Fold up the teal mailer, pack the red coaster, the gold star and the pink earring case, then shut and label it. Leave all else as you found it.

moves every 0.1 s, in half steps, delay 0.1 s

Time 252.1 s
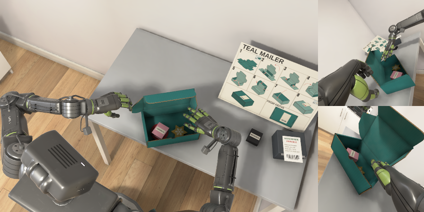C561 R549820392492599514441484579018t555604574i527643597m489629621r494653585l460623585e552790298 L465786402542589518417546467046t515484625i521423625m504423625r487422622l473421609e356782403

R471468458488520499500m510516489r493497505e516478457 L469462583497502503500
R461476475484528498500m508512491r497497504 L479466592497502503500
R457482484484530496500m509510492r498498503 L482468586499502504500
R454486487484530496500m506508492 L488480551
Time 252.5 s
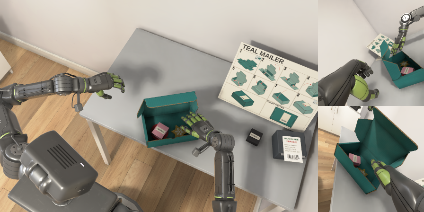C561 R542814384495600506455492589026t555604574i527643597m499646609r483646596l460623585e555786289 L458778421540590515416543467046t515484625i521423625m504423625r487422622l473420609e346771402

R454484487484530498500m504505494 L495492513
R454484487482532498500m501503496
R456484488482532496500m501503496
R456486488484532496500m500503496
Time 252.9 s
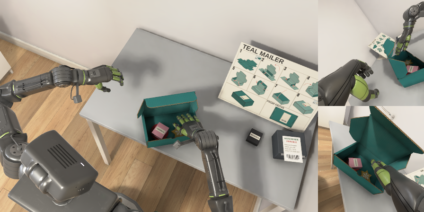C561 R532811382497600494477505597029t555604574i527643597m504651605r482645597l460623585e556784290 L457776425539591515415542468046t515484625i521423625m504423625r487422622l473420609e347770402

R456486488484532496500
R456486488482532498500
R456484488482530498500 L498498498
R456486486482530496500
